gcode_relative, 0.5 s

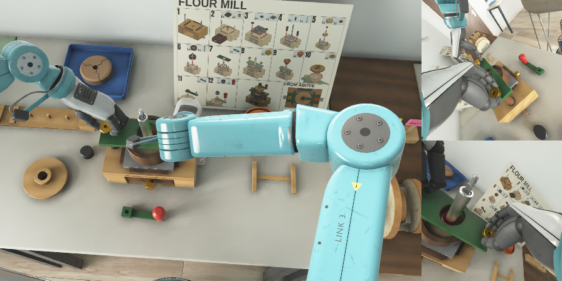R 478 -59 171, 0 0 -100, 99 -11 0, 22, tips 16 28 124, 24 65 125, 6 65 125. L 478 121 171, 0 0 -100, 9 100 0, 22, tips 16 -28 124, 24 -64 125, 7 -66 125. Base. Camera 119 -123 918, 42 1 -91, 6 -100 2

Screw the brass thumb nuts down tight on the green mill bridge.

T1 G91 G1 X-0.1 Y0.0 Z0.0 A0.1 B-0.6 C-40.0 S8.6
T1 M100 (thumb) -0.2 -11.5 3.6
T1 M100 (index) 0.9 4.8 2.1
T1 M100 (middle) 0.3 5.8 3.1
T2 G91 G1 X0.0 Y-0.9 Z0.1 A-0.2 B-0.2 C-40.9 S8.4
T2 M100 (thumb) -0.8 15.2 6.0
T2 M100 (index) 1.6 -8.5 2.9
T2 M100 (middle) -0.6 -4.6 2.5
